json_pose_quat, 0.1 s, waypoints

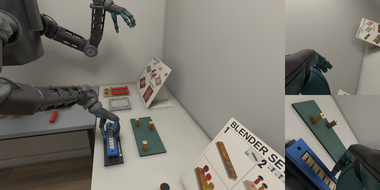R 409 -330 66, -4 -38 -92, 100 2 -5, 21, tips 15 22 124, 15 71 125, 6 45 63, -10 43 56. L 529 55 498, 33 -10 -94, -60 74 -29, 96, tips 15 12 123, 21 -106 124, 4 -106 125, -13 -107 122. Base. Camera 426 -929 562, 19 88 -44, 98 -21 1
{"right": {"position": [0.409, -0.330, 0.066], "rotation": [0.121, 0.682, 0.705, -0.152], "gripper": 0.021, "thumb": [0.015, 0.022, 0.124], "index": [0.015, 0.071, 0.125], "middle": [0.006, 0.045, 0.063], "ring": [-0.010, 0.043, 0.056]}, "left": {"position": [0.529, 0.055, 0.498], "rotation": [0.139, -0.340, 0.924, -0.108], "gripper": 0.096, "thumb": [0.015, 0.012, 0.123], "index": [0.021, -0.106, 0.124], "middle": [0.004, -0.106, 0.125], "ring": [-0.013, -0.107, 0.122]}, "base": [0.000, 0.000, 0.000]}

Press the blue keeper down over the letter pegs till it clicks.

{"right": {"position": [0.410, -0.330, 0.057], "rotation": [0.143, 0.687, 0.701, -0.127], "gripper": 0.007, "thumb": [0.016, 0.038, 0.120], "index": [0.017, 0.055, 0.122], "ring": [-0.010, 0.043, 0.055]}, "left": {"position": [0.529, 0.055, 0.497], "rotation": [0.137, -0.341, 0.924, -0.107]}}
